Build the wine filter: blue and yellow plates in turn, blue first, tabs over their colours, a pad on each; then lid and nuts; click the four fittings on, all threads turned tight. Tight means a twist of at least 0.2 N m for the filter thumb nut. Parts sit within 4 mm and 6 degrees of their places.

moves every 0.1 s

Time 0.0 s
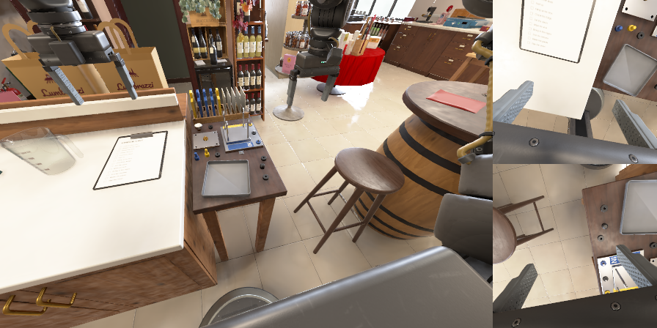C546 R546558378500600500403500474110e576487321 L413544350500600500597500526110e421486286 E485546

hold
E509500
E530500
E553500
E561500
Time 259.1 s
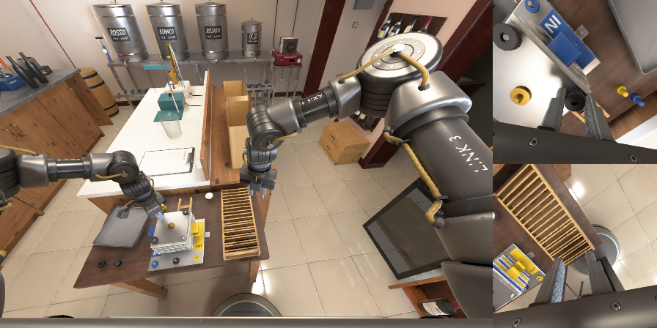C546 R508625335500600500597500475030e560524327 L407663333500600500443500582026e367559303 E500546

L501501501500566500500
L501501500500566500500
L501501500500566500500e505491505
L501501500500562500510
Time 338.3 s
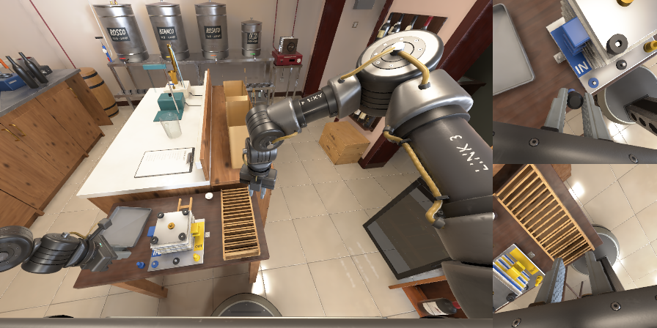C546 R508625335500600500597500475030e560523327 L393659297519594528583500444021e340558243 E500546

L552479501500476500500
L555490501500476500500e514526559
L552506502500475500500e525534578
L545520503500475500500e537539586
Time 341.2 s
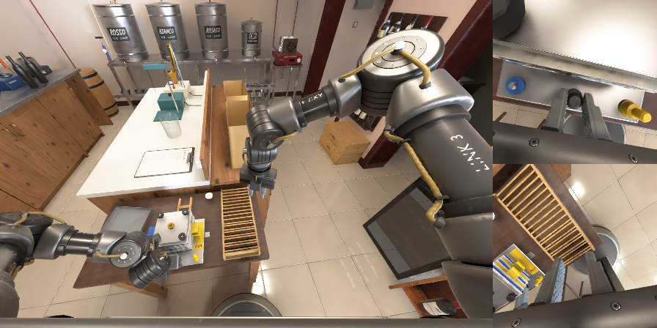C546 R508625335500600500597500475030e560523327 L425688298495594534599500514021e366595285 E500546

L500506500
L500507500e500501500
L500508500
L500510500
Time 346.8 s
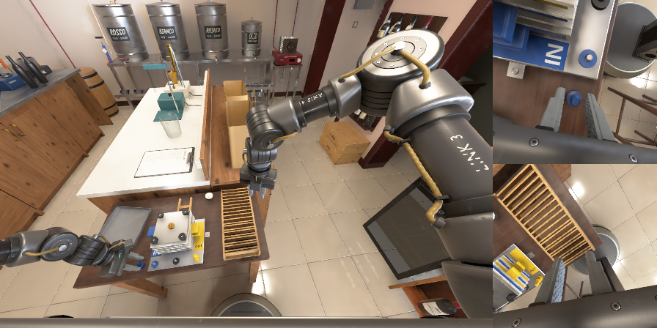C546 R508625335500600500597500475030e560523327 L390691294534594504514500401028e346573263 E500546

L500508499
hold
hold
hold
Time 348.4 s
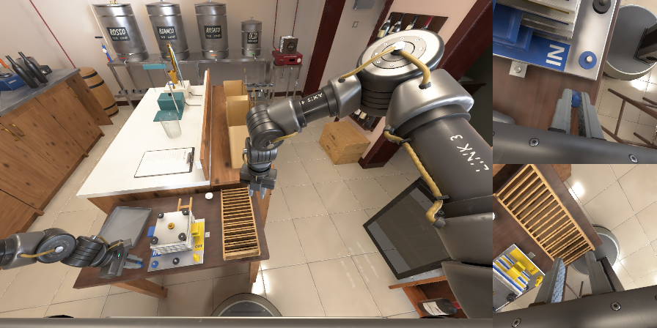C546 R508625335500600500597500475030e560523326 L391687294534594507519501402011e345572261 E500546

L519479501500463500500e494490486
L525483501500452500500
L526485502500449500500
L524488502500451499500
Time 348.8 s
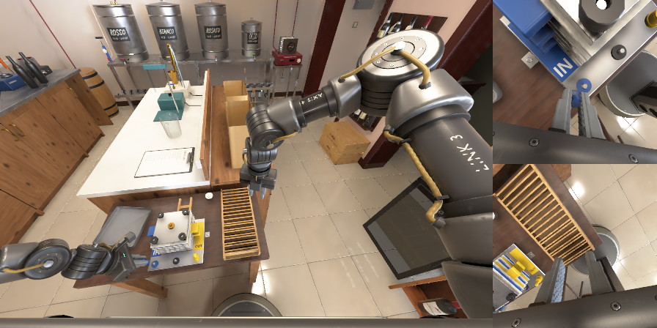C546 R508625335500600500597500475030e560523327 L400681295523594525574500432011e343570257 E500546

L520492501500457499500
L513499500500470500500
L507506500500484500500
L502509500
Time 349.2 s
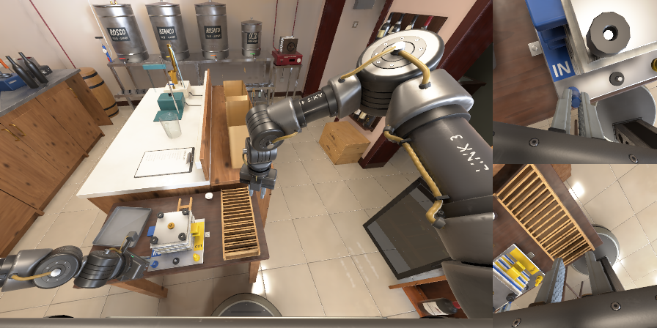C546 R508625335500600500597500475030e560523327 L405681295513594532593500463011e345575259 E500546

L500508500
L500504500500500500500
hold
hold
hold
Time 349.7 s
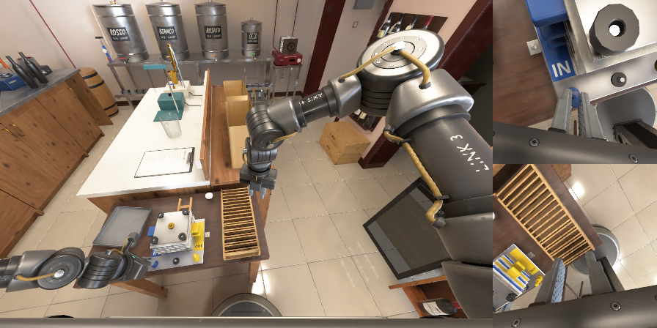C546 R508625335500600500597500475030e560523327 L405682295513594532593500463011e346576260 E500546

L500500500
L500501500
L500502500
L500502500
L500503500
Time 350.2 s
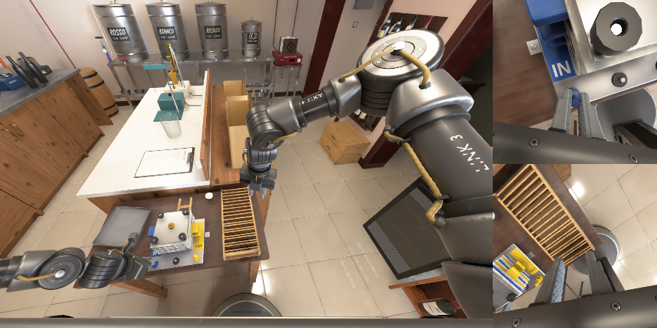C546 R508625335500600500597500475030e560523327 L405683295513594532593500463011e346576260 E500546

L500504500
L500505500
hold
L500502500
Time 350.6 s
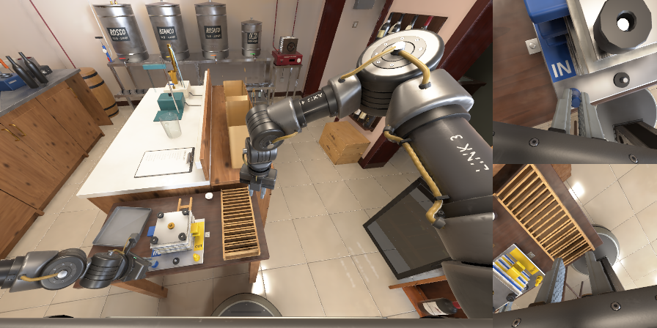C546 R508625335500600500597500475030e560523327 L405684295513594532593500463011e346577260 E500546

hold
L501500500
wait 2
L500501500
L500502500
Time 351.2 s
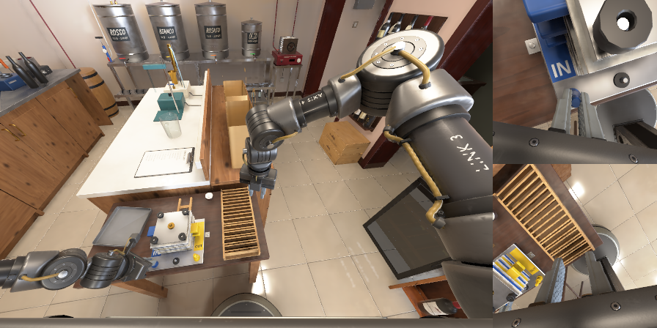C546 R508625335500600500597500475030e560523327 L405685295513594532593500463011e346578260 E500546

L500505500
L500506500
L501507500
L500509500
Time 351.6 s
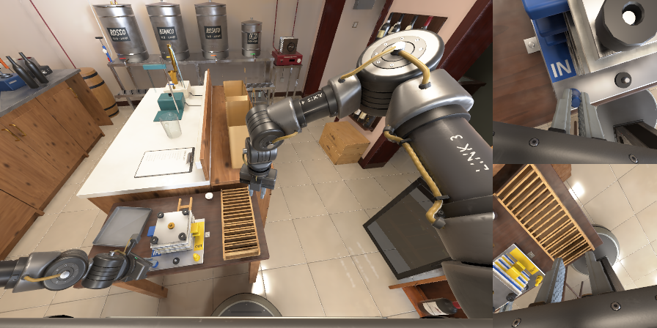C546 R508625335500600500597500475030e560523327 L405686296513594532593500463011e347578261 E500546

L500510500
L500511500
hold
hold
L500509500
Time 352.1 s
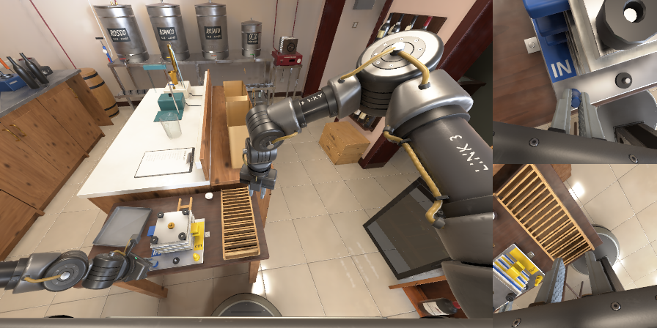C546 R508625335500600500597500475030e559523327 L404686296513594533593500463011e346579261 E500546

L500507500e503503506
L500504500
L500501500
L501499500
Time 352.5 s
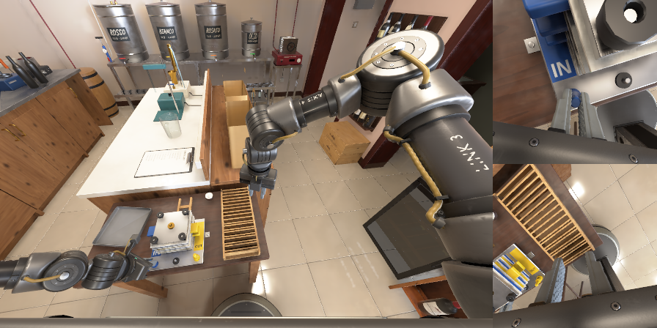C546 R508625335500600500597500475030e560523327 L405686295513594532593500463011e347578261 E500546

L501498500
hold
hold
L501500500500500500500
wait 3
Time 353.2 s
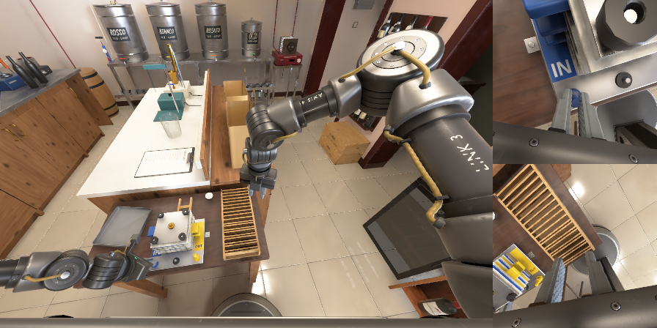C546 R508625335500600500597500475030e560523327 L405686295513594532593500463011e347578261 E500546

L500500500
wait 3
L500500500500500500513
hold
hold
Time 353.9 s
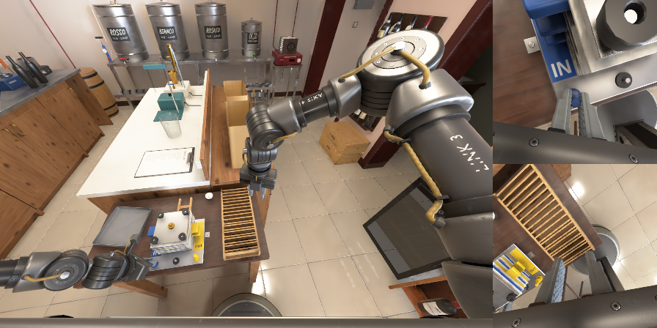C546 R508625335500600500597500475030e560523327 L405686295513594532593500463019e347578261 E500546

hold
hold
hold
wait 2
L501487499
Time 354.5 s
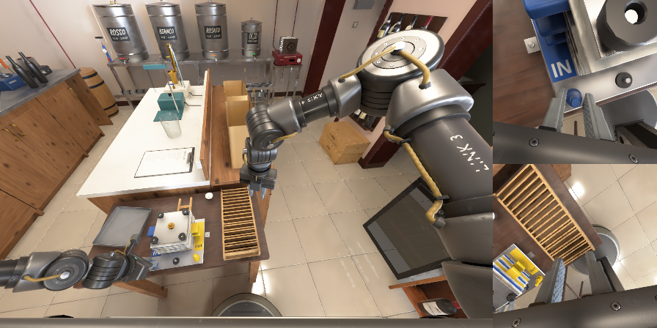C546 R508625335500600500597500475030e560523327 L405686295513594532593500463024e347578261 E500546

L502473500500500500532
L505457507499499500500
L508448514499498500500
L511441520498497501500
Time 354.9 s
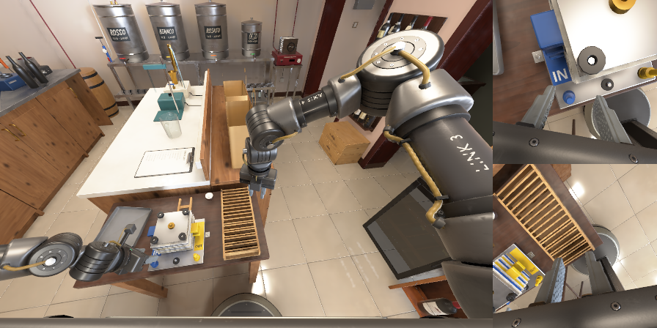C546 R508625335500600500597500475030e560523327 L407669299512594532594500465056e345571260 E500546

L512441521498496501500
L513445526498496501500e510476539
L515452530497496501500
L519465537497496502500
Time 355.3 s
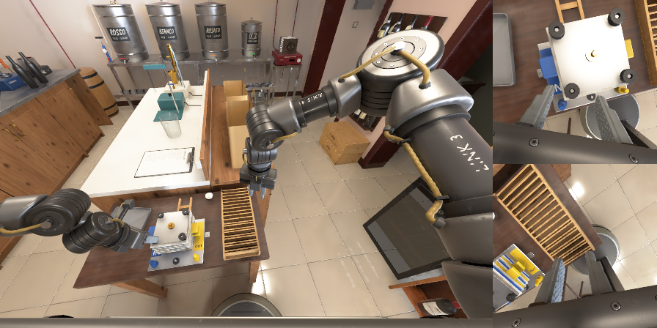C546 R508625335500600500597500475030e560523327 L412648309510595529595499469056e347562272 E500546

L523477545497496502500
L527490552498496501500
L530499556498496501500
L530508554498496501500
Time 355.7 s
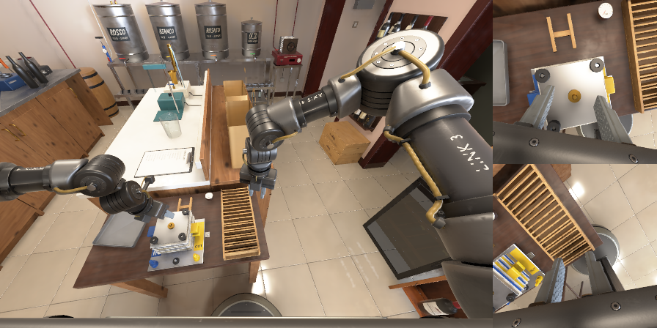C546 R508625335500600500597500475030e560523327 L422645329507596527597500475056e360558294 E500546

L529516552498496501500e540506543
L526526548498496500500e539512535
L525534546498496500500
L524540544498496500500
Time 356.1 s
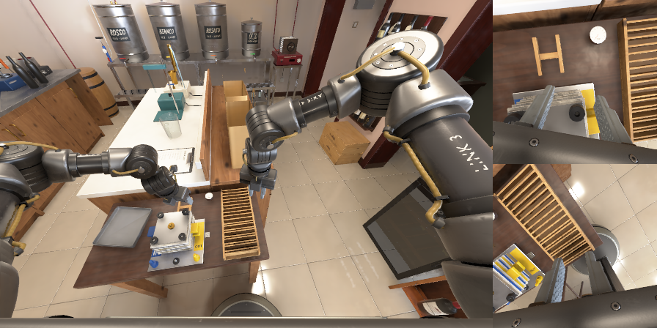C546 R508625335500600500597500475030e560523327 L433656348505597524598500480056e375563309 E500546

L524542544498497501500
L523542544499497501500
L523541544499496500500
L523540542499496500500
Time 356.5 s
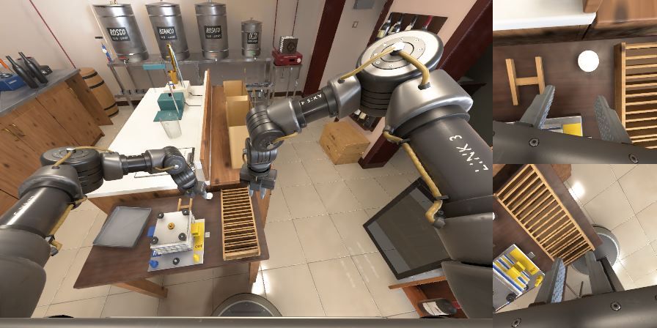C546 R508625335500600500597500475030e560523327 L442672365503598521599500485056e393574318 E500546

L521537539499497500500e554523515
L516529530499498501500
L509519520
L504509510501499500500
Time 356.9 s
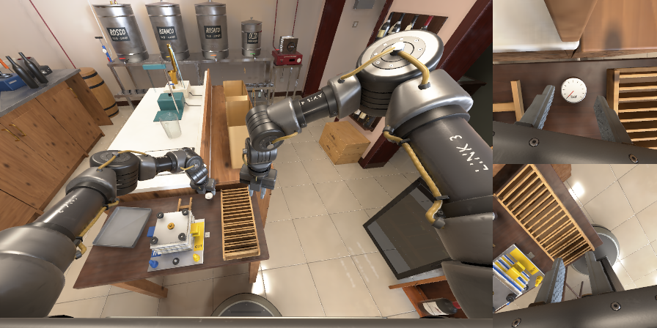C546 R508625334500600500597500475030e559523326 L447682376502598519599500488056e411581323 E500546

hold
hold
hold
hold
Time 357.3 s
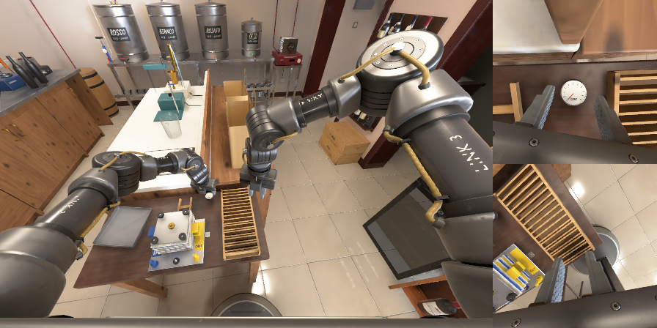C546 R508625335500600500597500475030e560523327 L448683377503598520599500488056e413582323 E500546

L500505500
L500510500
L499516499
L499518500
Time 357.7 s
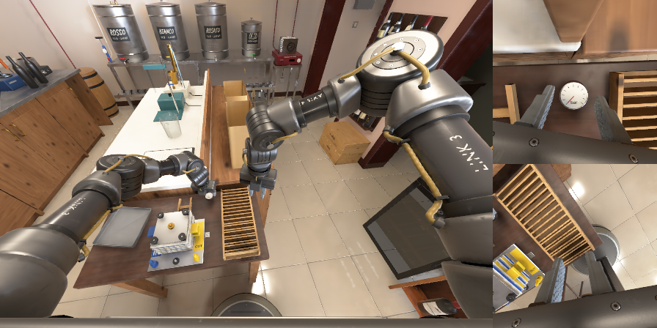C546 R508625335500600500597500475030e560523327 L447687376503598520599500488056e414584322 E500546

L499519499
L501516500
L500511500
L501507500
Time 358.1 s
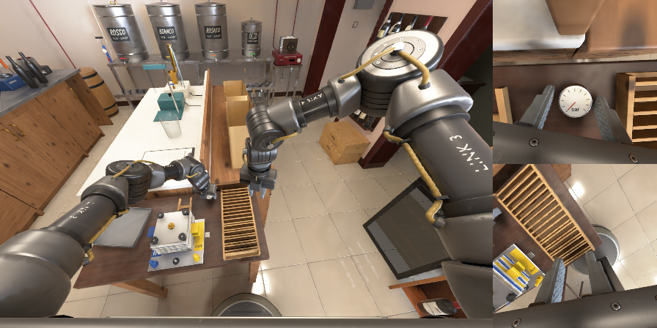C546 R508625335500600500597500475030e560523327 L447693376502598520599500488056e417589321 E500546

hold
hold
hold
L500500500499500501460
L500500500499500500460
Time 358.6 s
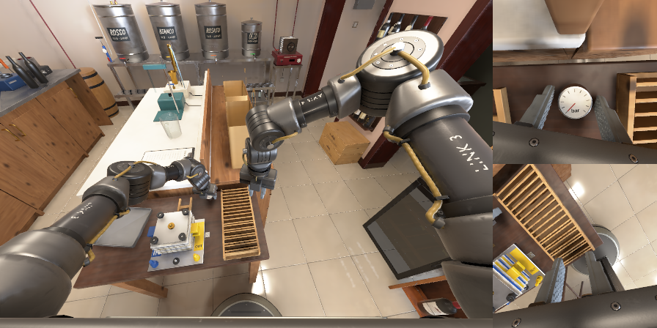C546 R508625335500600500597500475030e560523327 L447693376502598520599500488056e418589321 E500546

L500500500500500500460
L499499500500500500460
L500500500500500500460
L500500500
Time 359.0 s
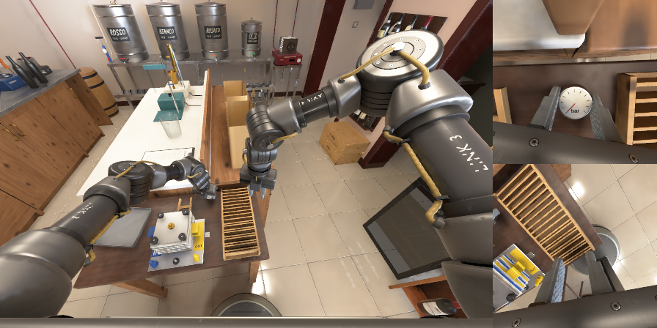C546 R508625335500600500597500475030e560523327 L448693376502598519599500488040e418589321 E500546

hold
hold
L499487499
L498473496
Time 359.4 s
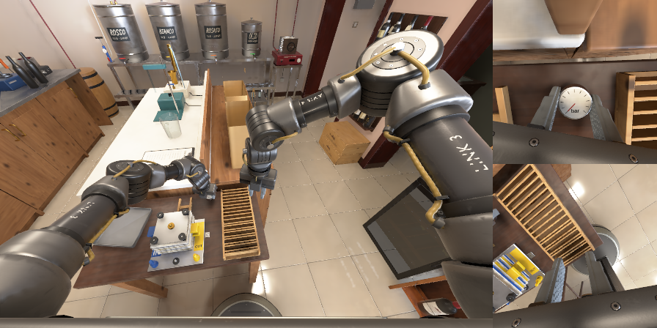C546 R508625335500600500597500475030e560523327 L447691376502598520599500488040e417589321 E500546

L493458485e462470503
L487453472e453466499
L482448464e448464494
L482447462
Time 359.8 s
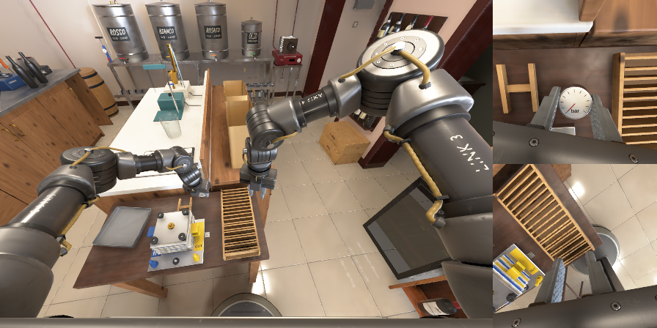C546 R508625335500600500597500475030e560523327 L442672366502598520599500488040e400576321 E500546

L482449462
L482450462
L481456459499501500500
L479464455e464475481
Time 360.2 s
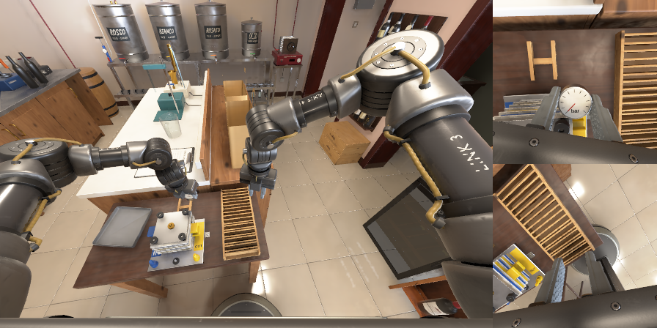C546 R508625335500600500597500475030e560523327 L435653350503598520599500487040e383565315 E500546

L476478449
L473490444
L472498443
L474502447
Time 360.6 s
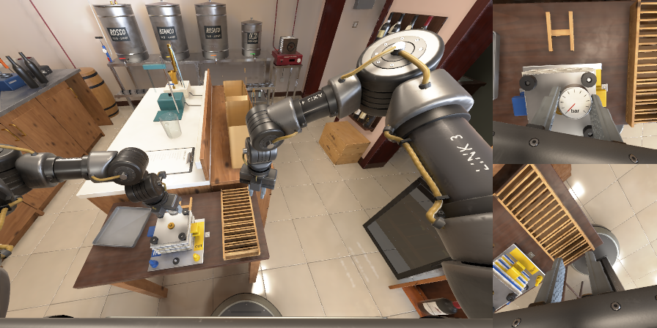C546 R508625335500600500597500475030e560523327 L425649330503598520599500487040e370561305 E500546

L483507464
L492512481
L498511495
L500508500500500501500
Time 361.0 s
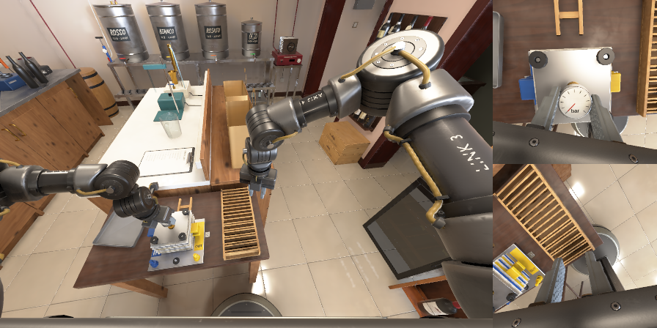C546 R508625335500600500597500474030e560523327 L422653322503598519599500487040e364564299 E500546

L501504501
hold
hold
hold
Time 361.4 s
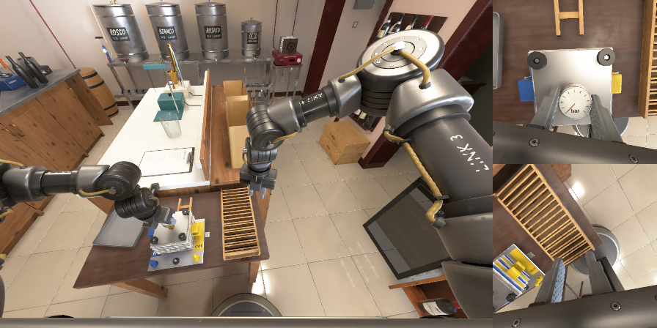C546 R508625335500600500597500475030e560523327 L422654322502598520599501487040e365565299 E500546

hold
L500500501
hold
L499501500
L499502499
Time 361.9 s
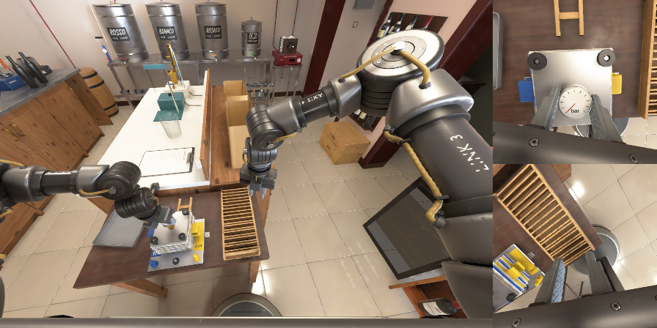C546 R508625335500600500597500475030e560523327 L422654323502598520599501487040e365565299 E500546

L500504500
L500505500
L500504500
L500502500
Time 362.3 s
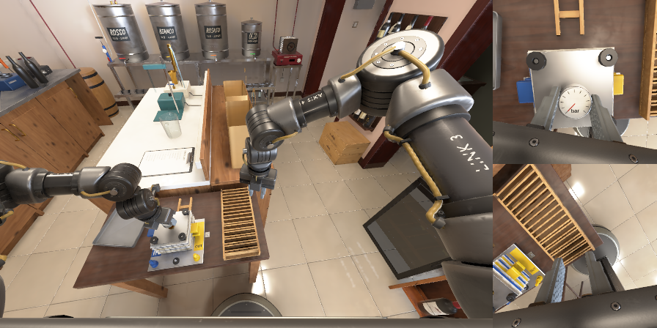C546 R508625335500600500597500475030e560523327 L422656323502598520599501487040e365566298 E500546

hold
hold
L500500500
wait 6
L500500499
L500502499e499499500
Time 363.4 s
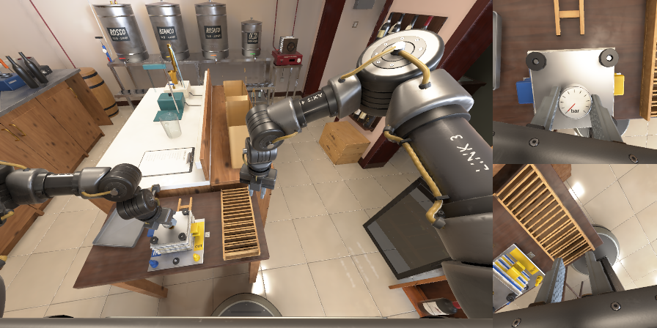C546 R508625335500600500597500475030e560523327 L422656323502598520599501487040e365566298 E500546

L500504499e499500500
L499506499e501502500
L499508499e499504499
L500508499
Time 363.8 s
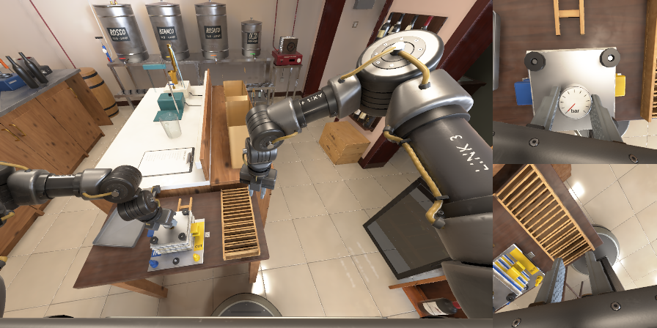C546 R508625335500600500597500475030e560523327 L422658323502598520599500487040e364566298 E500546

L500509499
L499509499
L499510499499500500500
hold
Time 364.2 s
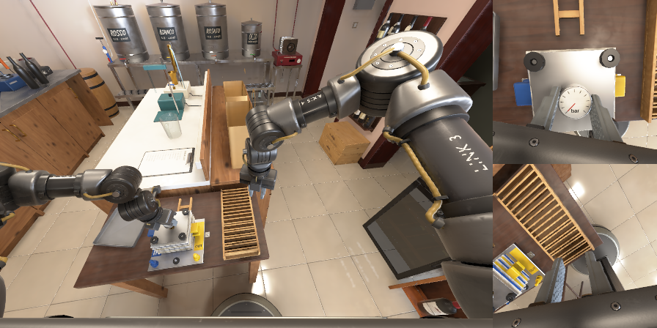C546 R508625335500600500597500475030e559523327 L421658324502598520599500487040e364567299 E500546

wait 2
L499508499
L499507499
L499503499
L499500499
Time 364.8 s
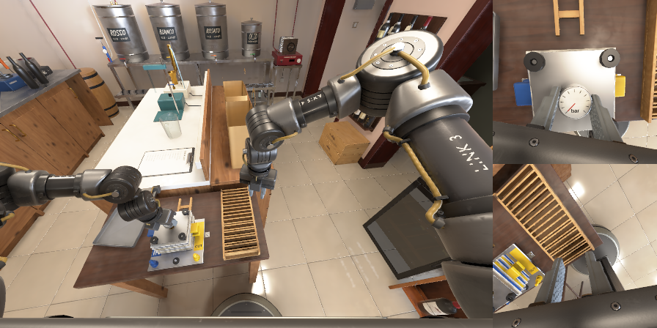C546 R508625335500600500597500475030e559523327 L421658323502598520599500487040e364567298 E500546

L499498499
L499497499
hold
hold
L500499499500500500500
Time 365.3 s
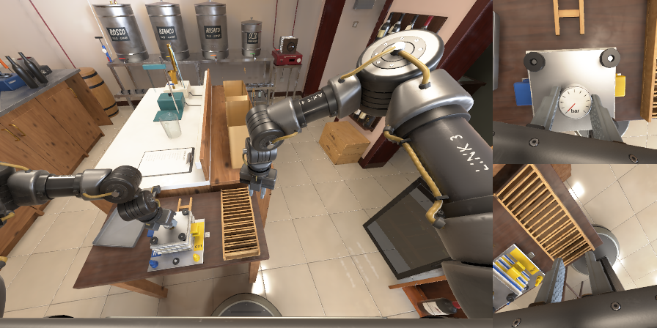C546 R508625335500600500597500475030e560523327 L422658323502598520599500487040e365567298 E500546

hold
hold
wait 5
L500500499500500500514
hold
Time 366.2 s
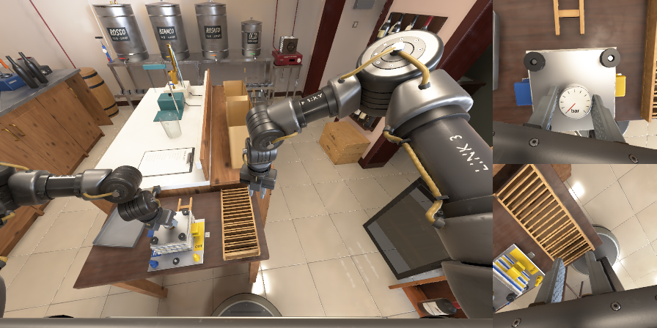C546 R508625335500600500597500475030e560523327 L422658323502598520599500487051e365567298 E500546

hold
hold
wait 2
R506499500 L500493501
R514498500 L500484501
